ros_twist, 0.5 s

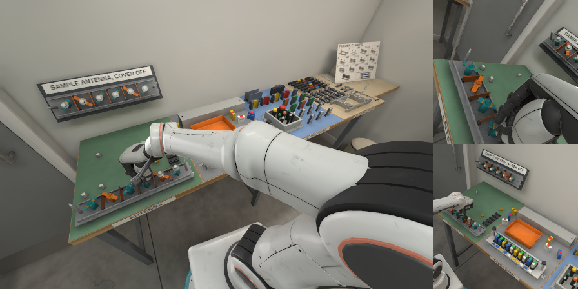R 432 290 81, 4 8 -100, 68 73 8, 1, tips 21 53 177, 34 74 177, 9 77 176, -14 60 80, -31 59 72. Base. Camera 15 130 612, 67 -23 -71, -32 -95 0

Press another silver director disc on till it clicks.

twist: {linear: {x: 0.001, y: 0.000, z: 0.032}, angular: {x: 0.00, y: 0.00, z: 0.00}}
gripper: {position: 0.000}
thumb: {thumb_x: 0.000, thumb_y: 0.000, thumb_z: 0.000}
index: {index_x: 0.000, index_y: 0.000, index_z: 0.000}
middle: {middle_x: 0.000, middle_y: 0.000, middle_z: 0.000}
ring: {ring_x: 0.000, ring_y: 0.000, ring_z: 0.000}
little: {little_x: 0.000, little_y: 0.000, little_z: 0.000}
cmd_vel: {linear: {x: 0.000, y: 0.000}, angular: {z: 0.000}}
